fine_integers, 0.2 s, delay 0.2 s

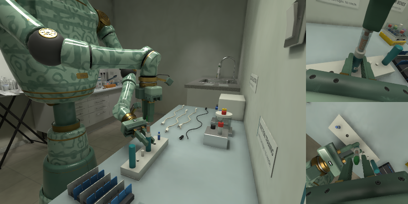R 463 4 167, 0 0 -100, 87 -50 0, 24. L 465 5 70, 87 -36 -34, -39 -92 0, 20. Base. Camera 729 -513 365, -42 88 -23, 90 43 1
46260,426,16730,27191,15673,-14,2445,46550,523,7031,23565,-4759,16502,2043,0,0,0

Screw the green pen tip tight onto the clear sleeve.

46295,445,16779,27694,14771,-27,2445,46595,534,7031,23559,-4776,16560,1669,-12,4,0
